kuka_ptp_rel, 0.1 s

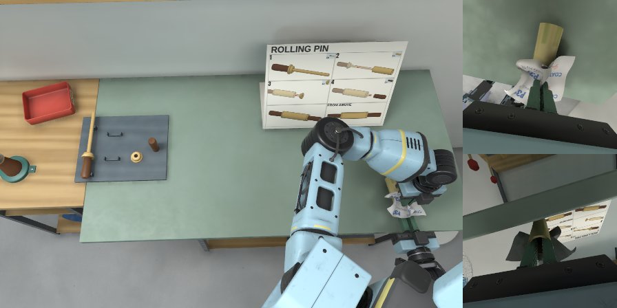R joints 19 7 -46 97 -2 -16 13, 436 94 42, 71 68 -18, -69 73 5, 11. L joints 92 30 -96 92 89 -74 -76, 455 110 70, -13 -14 -98, 69 -73 1, 3. Torso joints 490. Base. Camera -76 362 1097, 29 23 -93, 63 -78 0

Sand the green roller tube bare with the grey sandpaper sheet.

R: PTP_REL {A1 -0.06, A2 -0.21, A3 0.14, A4 -0.09, A5 0.05, A6 -0.13, A7 0.12}
R: GRIP(22.0)
L: PTP_REL {A1 -0.22, A2 0.57, A3 0.32, A4 -2.05, A5 0.53, A6 -0.14, A7 -2.71}
L: GRIP(6.2)
